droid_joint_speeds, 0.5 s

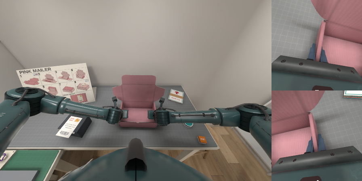R joints 63 38 -101 113 19 -74 94, 465 -127 882, 63 -2 -78, -3 -100 0, 10. L joints 76 31 -115 110 25 -68 103, 469 98 880, 61 -2 -79, -3 -100 1, 9. Torso joints 474. Base. Head 0 42. Camera 106 1 1409, 75 0 -67, 0 -100 0

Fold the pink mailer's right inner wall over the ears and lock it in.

[-0.01, -0.01, 0.00, -0.02, -0.03, 0.00, 0.01, 0.81, -0.01, 0.00, 0.00, -0.01, -0.03, 0.01, 0.01, 0.78, -0.002, 0.000, 0.000, 0.000, 0.00, 0.00]
